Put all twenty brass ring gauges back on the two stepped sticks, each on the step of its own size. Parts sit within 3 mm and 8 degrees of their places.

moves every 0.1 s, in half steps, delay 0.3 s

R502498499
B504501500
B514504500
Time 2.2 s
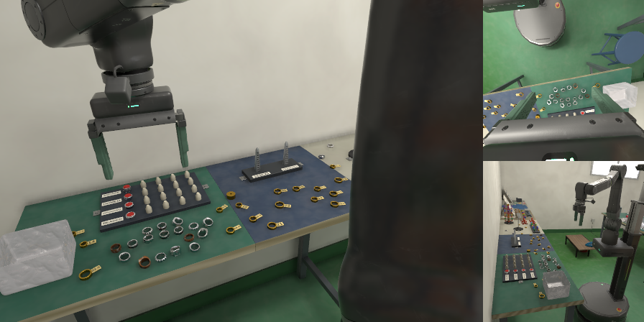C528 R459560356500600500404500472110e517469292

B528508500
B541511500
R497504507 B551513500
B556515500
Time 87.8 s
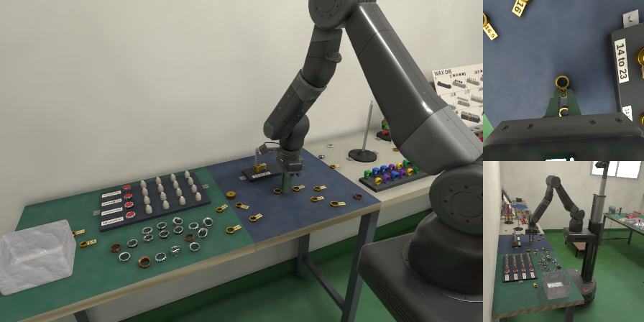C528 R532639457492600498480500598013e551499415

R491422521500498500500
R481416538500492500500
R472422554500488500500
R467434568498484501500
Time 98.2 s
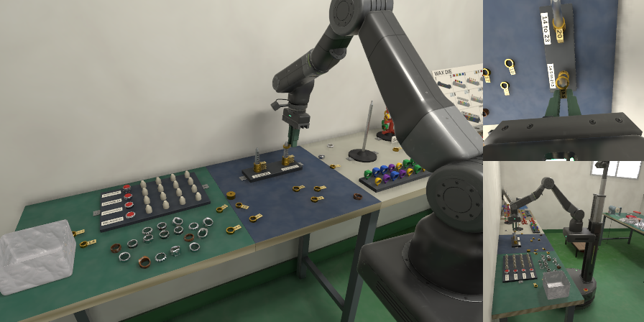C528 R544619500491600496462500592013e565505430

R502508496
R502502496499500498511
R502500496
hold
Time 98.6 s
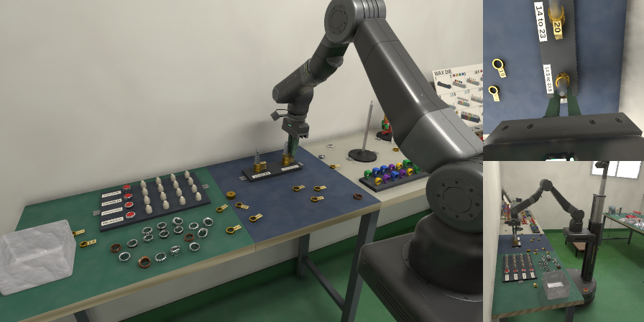C528 R544627500491600497462499592013e564508432

hold
hold
hold
R503482500
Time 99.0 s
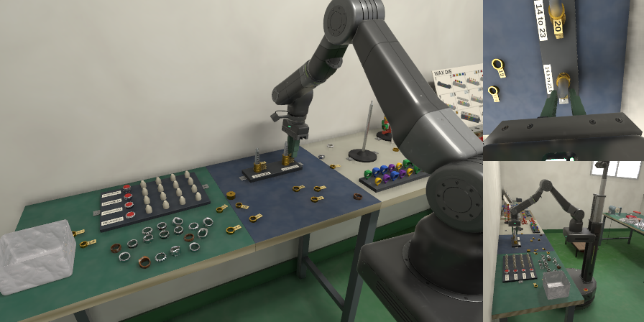C528 R544628500492600497462500593024e563509433

R506464501
R509440496
R513426488
R514428478500498500500
R513442463500496500500
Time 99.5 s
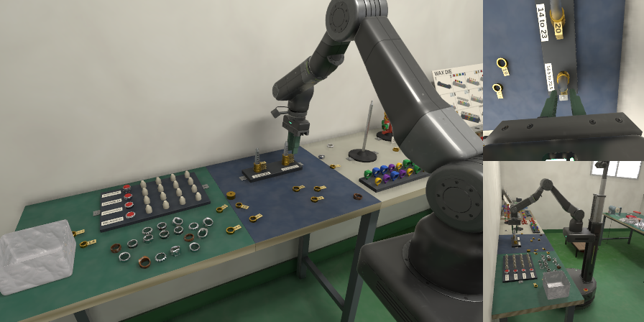C528 R545624500492600496462500592024e564507431

R510468446500494500500
R509494430500494500500
R506522419500494500500
R504542413500494500500
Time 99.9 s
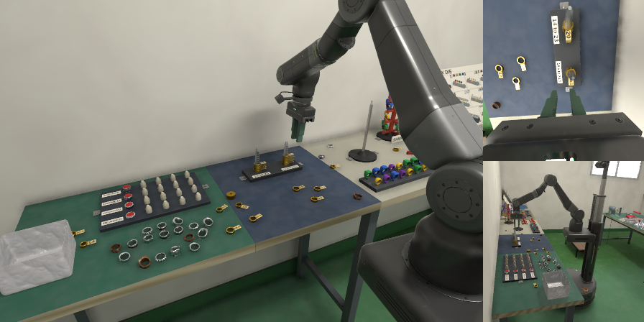C528 R547610496492600497461500592024e568497424

R501556416500494500500
R501562423500494500500
R500566431500496500500
R501562443500498500500
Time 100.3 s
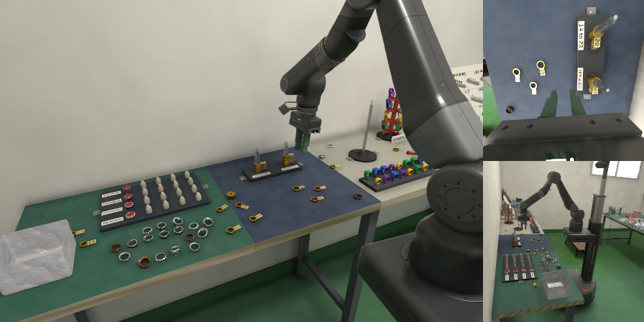C528 R548615477492600496456500590024e568491416

R501550460500498500500
R500536476
R501522487
R501512494
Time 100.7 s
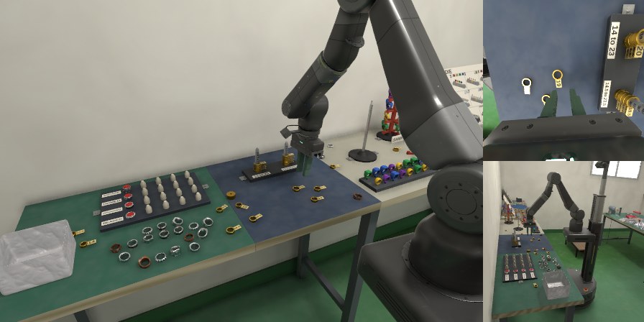C528 R548629464492600496454500589024e564492416

hold
R500500497
hold
hold
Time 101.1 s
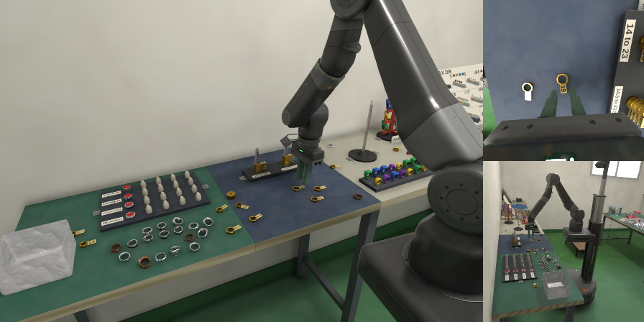C528 R548634461492600496453500588024e562495417

R502510499
R502522499500498500500
R500524497
R500518497
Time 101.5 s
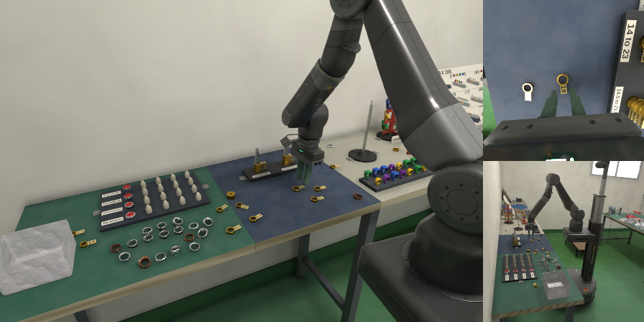C528 R548634461492600496453500588024e561495417

R500512497
R502506499
hold
R502500499
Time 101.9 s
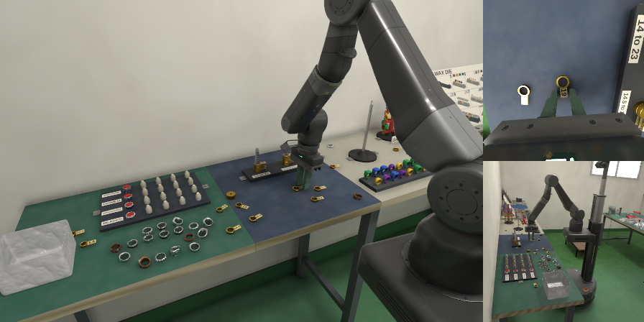C528 R548639461492600496452500588024e560498420

R502500499500500500476
hold
hold
hold
hold
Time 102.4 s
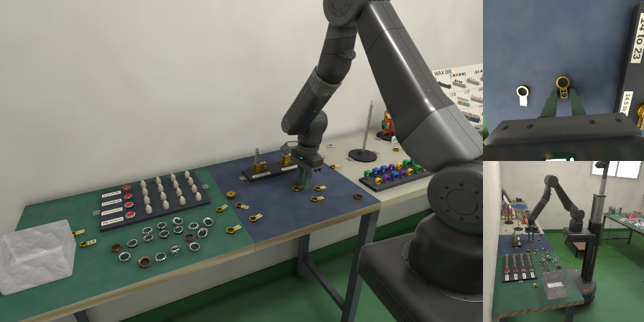C528 R548639461492600496452500588024e559499421

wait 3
R500480500
R497458502
R489432508
R478418518
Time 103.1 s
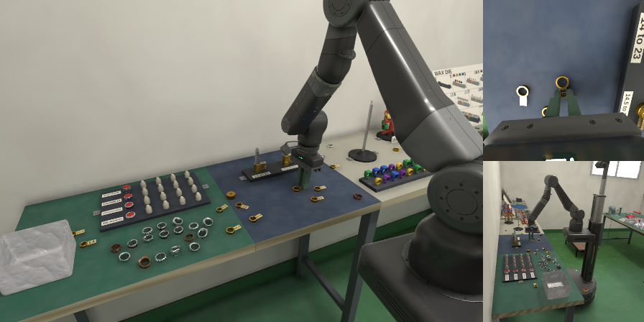C528 R548639461493600496452500588013e559499421

R460414534500504500500
R445422547500508500500
R433434558500510500500
R427446562500508500500
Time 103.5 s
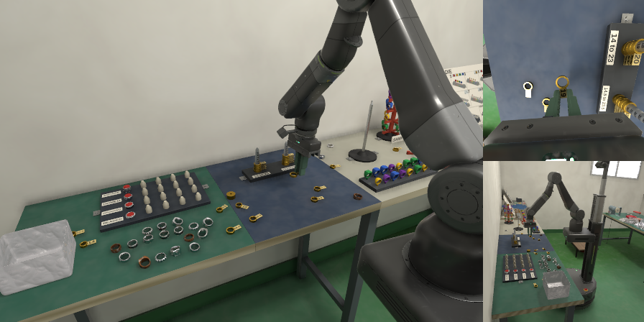C528 R545627463492600496452500588013e563492414

R425460564500508500500
R427470562501508502500
R438482552
R455492537501502502500
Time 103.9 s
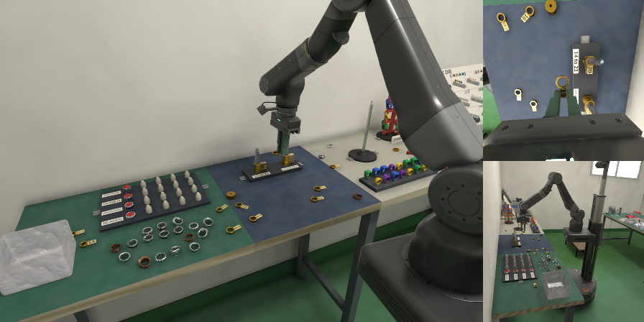C528 R529611477493600496458500591013e560492413

R475500520
R488504511
hold
hold
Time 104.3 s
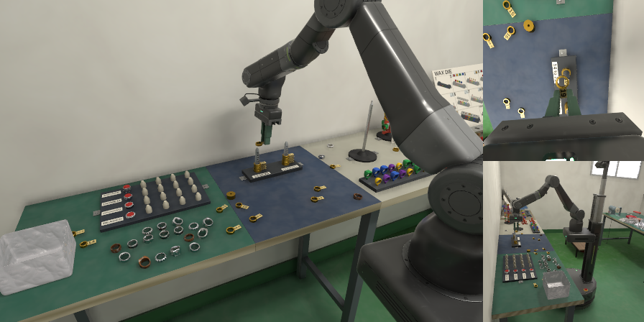C528 R517608488492600497462500592013e554499417

hold
R503514500
R504532502
R506552501
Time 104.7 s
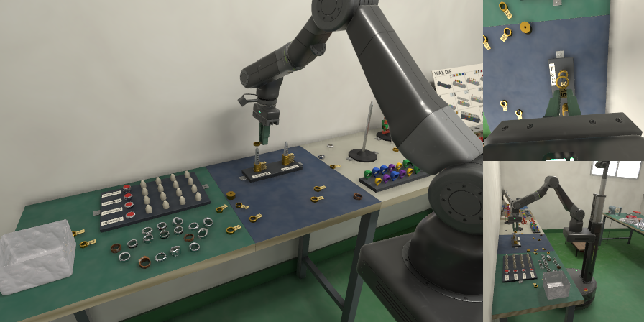C528 R516609489492600497462499592013e553500419

R504564499500502500500
R502560499
R502546499
R503528498
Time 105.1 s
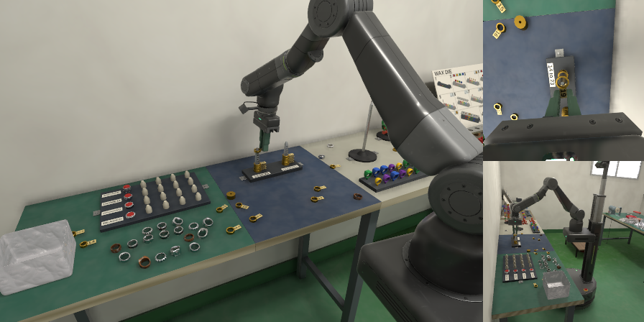C528 R517617489492600497462500592013e552503421

R503516498
R502508499
R502504499500500500511
hold
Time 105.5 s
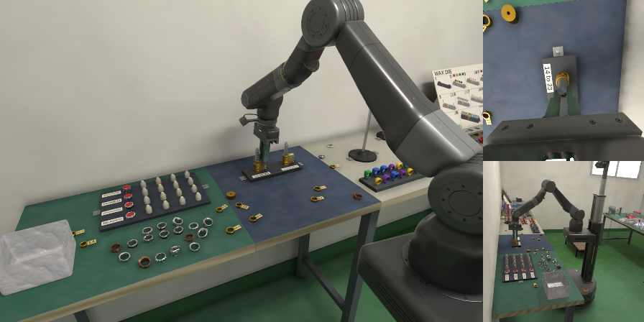C528 R517626489492600497462500593013e549509424

hold
hold
hold
hold
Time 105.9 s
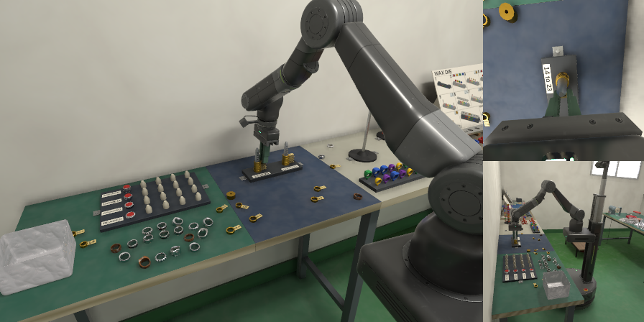C528 R517627489492600497462500593018e549509425

R504482499
R506462498
R508436494
R508418487
R502414469500498500500
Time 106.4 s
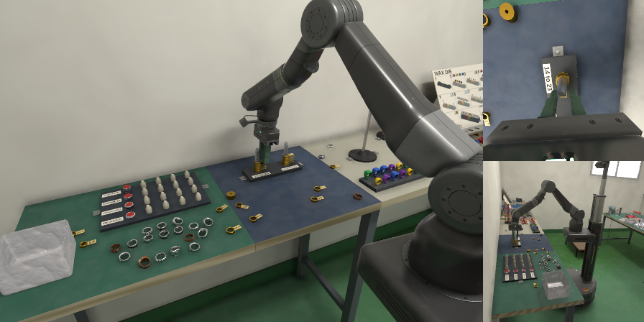C528 R517626489492600497462500593024e549509424

R495422449500496500500
R486440426499494498500
R479462409499492498500
R473486401500490500500
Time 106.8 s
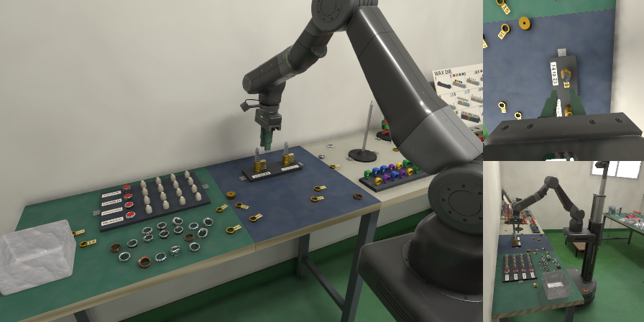C528 R518611486492600497462499592024e554499418

R471502398498490501500
R471514398498490501500
R470522401500492500500
R469530402500492500500
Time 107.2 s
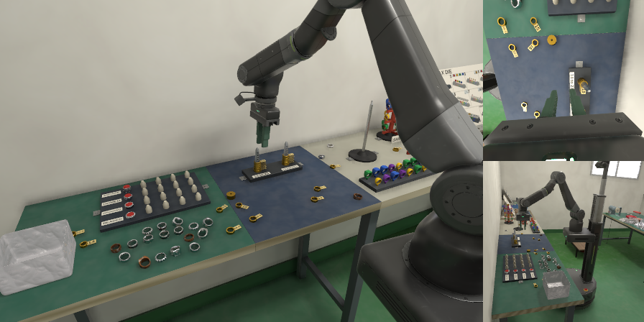C528 R514602471493600497458500591024e555489404

R470536403498492501500
R470540406498494501500
R471544408500494500500
R470550411500494500500
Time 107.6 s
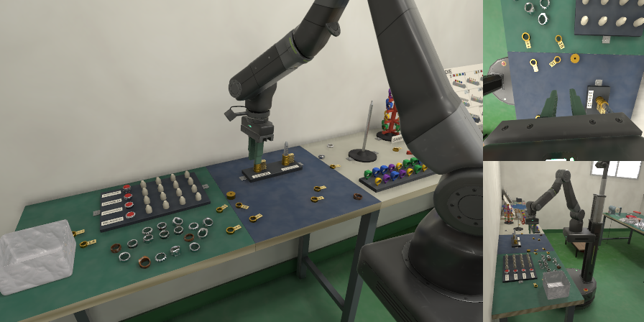C528 R506607447493600496451500587024e551486394

R473554414
R475558424498498501500
R481558435
R487550455500498500500
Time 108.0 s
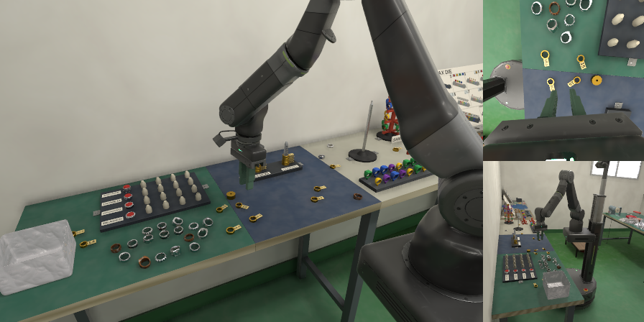C528 R499617427493600496447500585024e544487387

R493538473
R498524487
R499514496
hold
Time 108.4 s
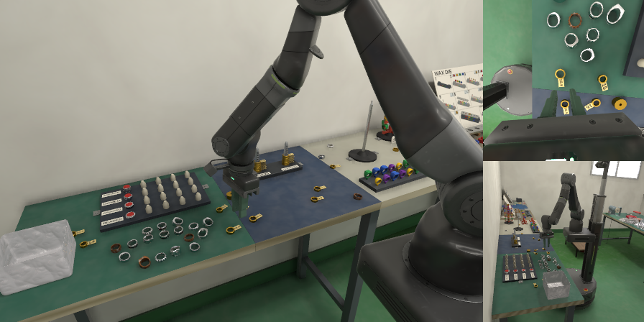C528 R494629413493600495446500584024e534492382

hold
R502498499
hold
R502500499
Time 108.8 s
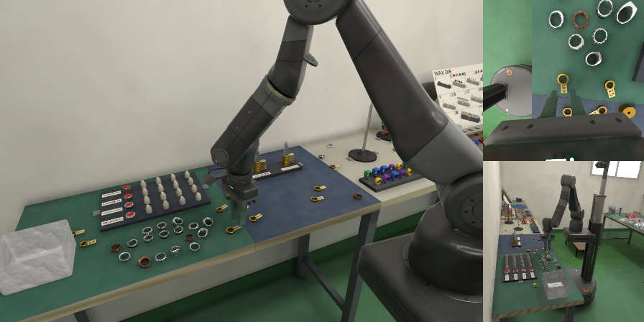C528 R493634412493600495445500584024e532495383

R502512499
R500522500
R500522500
R502518499
R502512499
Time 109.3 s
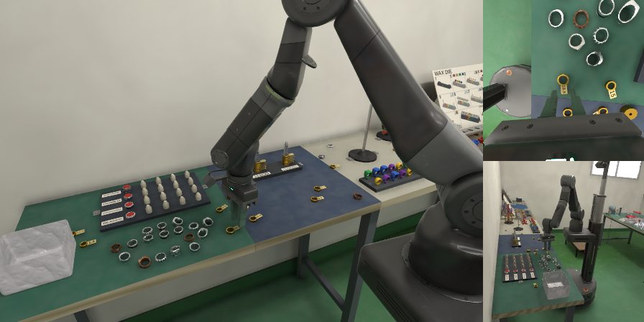C528 R493635411493600495445500584024e531495383

R502506499
hold
hold
R502500499501500502476
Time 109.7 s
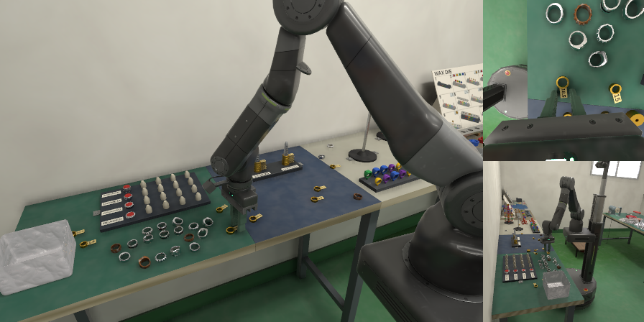C528 R493639411493600495445500584024e528498384

hold
hold
hold
hold
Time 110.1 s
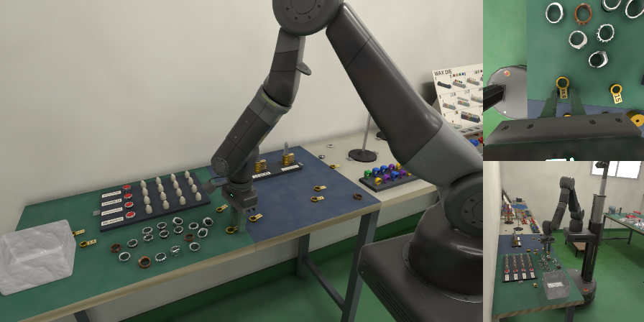C528 R493639411493600496445500584024e528499384

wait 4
R503498500
hold
R503498500
hold
hold
R501480502
R502458503
R509432513
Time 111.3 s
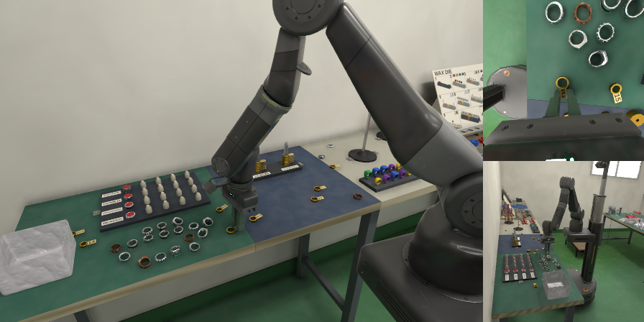C528 R493639412493600496445500584013e528499384

R519418526
R529414548498502501500
R539422565499504498500
R547436579499506498500
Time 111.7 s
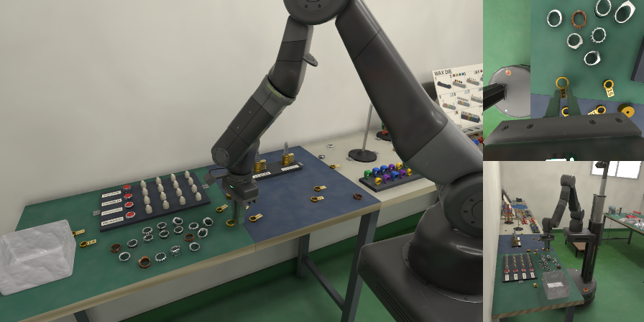C528 R493631413492600496445499584013e533493383

R549448585500508500500
R552460590500508500500
R555468594502508499500
R556476595502508499500
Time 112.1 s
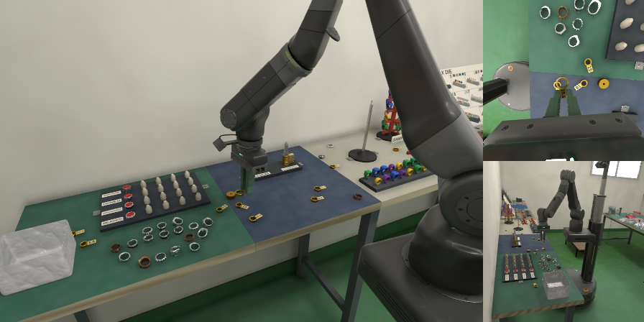C528 R500616424493600495447500585013e547485386

R556480595500508500500
R558484594500506500500
R557486597502506499500
R557490597502506499500
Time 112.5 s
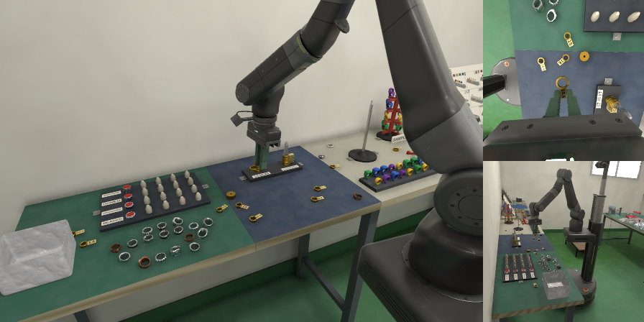C528 R513608446492600496453500588013e555484394

R557494597500506500500
R556496595500506500500
R558500594502506499500
R556506592503506500500
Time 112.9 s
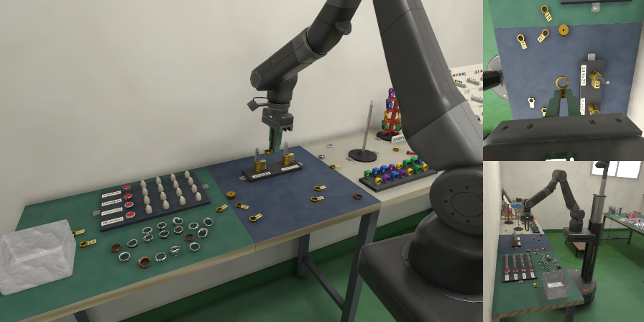C528 R525605467492600496457501590013e560487405

R551508589
R543512570500502500500
R531514549
R517512527
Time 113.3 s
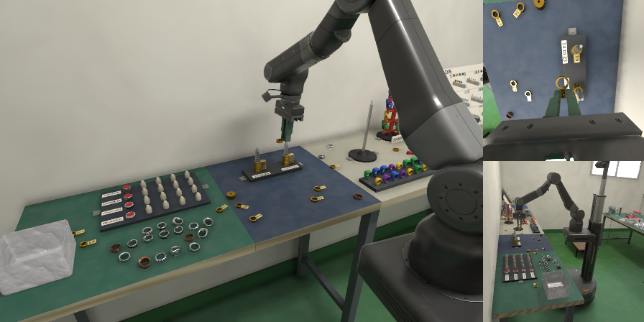C528 R537605488492600496461500592013e564493417

R508508511
R504506502
hold
hold
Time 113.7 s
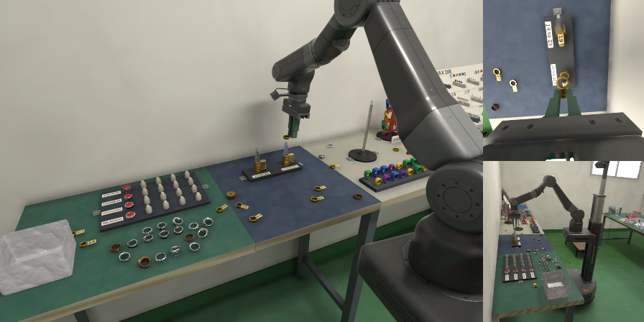C528 R544608500492600496462501593013e567500426

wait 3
R499498498
hold
R500498497
hold
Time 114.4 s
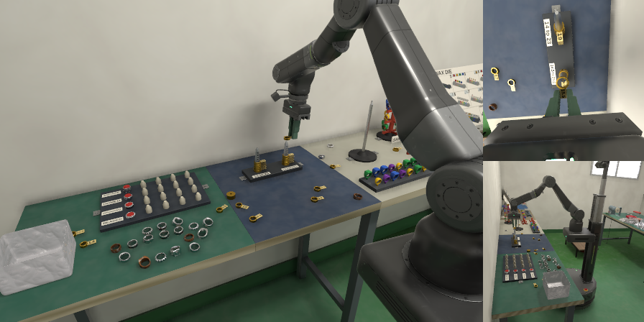C528 R544609500492600496462501593013e567500426

hold
R502512499
R500528500503500500500
R500546500
R500556497
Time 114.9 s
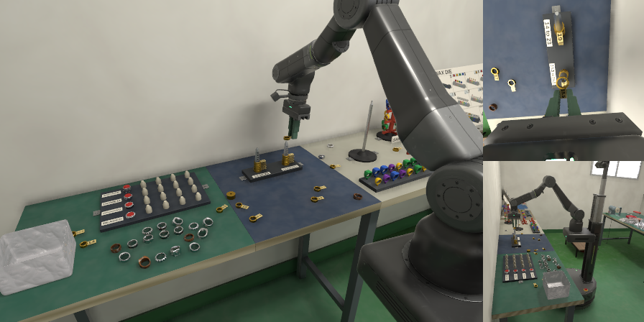C528 R544609500492600496462500593013e566500426

R500554497
R502538499
R502522499
R502512499
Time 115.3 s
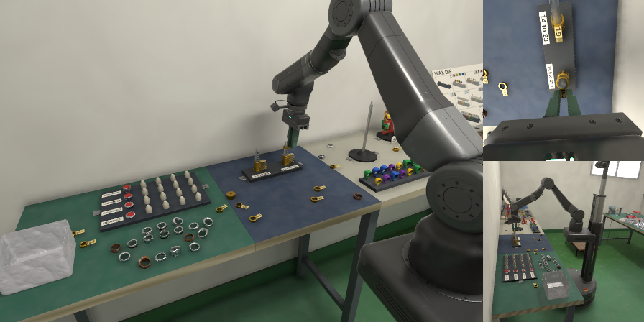C528 R544620500492600497462500593013e565504429

R500508497
R502504499500500500511
hold
hold
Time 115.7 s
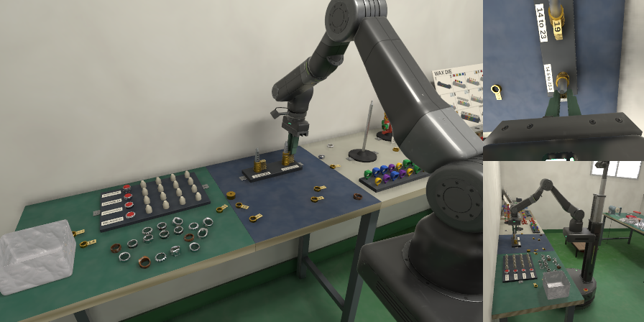C528 R544625500492600497462499593013e564507432

hold
hold
hold
R504482499
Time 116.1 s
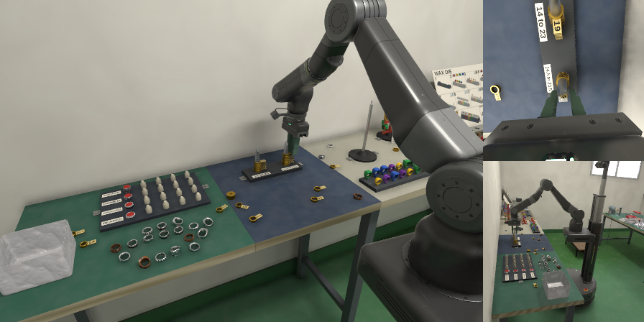C528 R544625500492600497462500593024e564508432

R514464500500500500507
R533454498
R553454492
R574458479
R592464466
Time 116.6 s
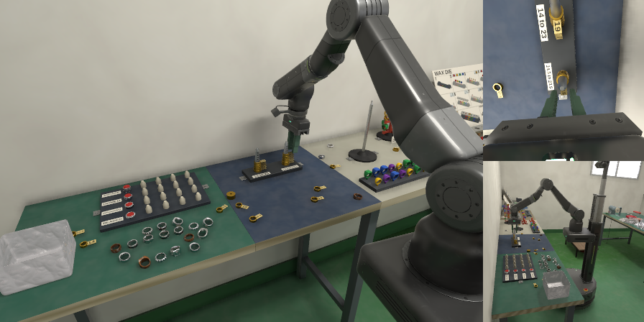C528 R545622501492600497462499593024e565506431

R600472461500502503500
R600478461498504504500
R601482462498506504500
R603484465498506504500
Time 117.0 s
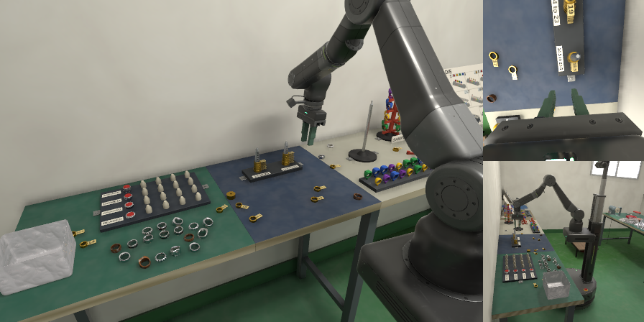C528 R560613496492600497462499593031e574497426

R604486470498506504500
R605490474498506504500
R605492481498506504500
R607494487496506505500
